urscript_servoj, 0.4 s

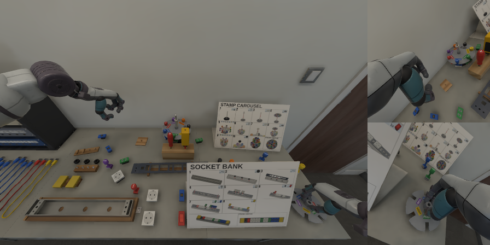R joints 108 115 -124 125 -133 24 -149, 362 -567 824, 0 1 -100, 100 1 0, 13, tips 21 41 153, 34 74 155, 9 75 154. L joints 109 76 -85 118 75 -58 26, 664 334 1084, 1 0 -100, -93 35 -1, 11, tips 24 -36 133, 26 -80 135, 9 -54 93. Torso joints 487. Base. Head 0 42. Camera 195 0 1458, 74 0 -67, 0 -100 0
servoj([1.8814, 2.0108, -2.1571, 2.1784, -2.3217, 0.4201, -2.5920]) # right
rq_move(227) # right
set_thumb([0.021, 0.041, 0.153]) # right
set_index([0.034, 0.074, 0.155]) # right
set_middle([0.009, 0.075, 0.154]) # right
servoj([1.9033, 1.3192, -1.4808, 2.0569, 1.3122, -1.0071, 0.4471]) # left
rq_move(231) # left
set_thumb([0.024, -0.036, 0.133]) # left
set_index([0.026, -0.080, 0.135]) # left
set_middle([0.009, -0.054, 0.093]) # left
set_torso([0.487])
set_base([0.000, 0.000, 0.0000])
set_head([-0.0004, 0.7341])

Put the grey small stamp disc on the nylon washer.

servoj([1.7231, 2.0474, -1.9363, 2.2419, -2.1902, 0.4511, -2.6420]) # right
rq_move(255) # right
set_thumb([0.022, 0.051, 0.150]) # right
set_index([0.033, 0.068, 0.153]) # right
set_middle([0.009, 0.070, 0.152]) # right
servoj([1.9039, 1.3204, -1.4803, 2.0579, 1.3128, -1.0071, 0.4467]) # left
rq_move(232) # left
set_thumb([0.024, -0.037, 0.133]) # left
set_middle([0.009, -0.054, 0.092]) # left
set_base([0.000, 0.000, 0.0001])
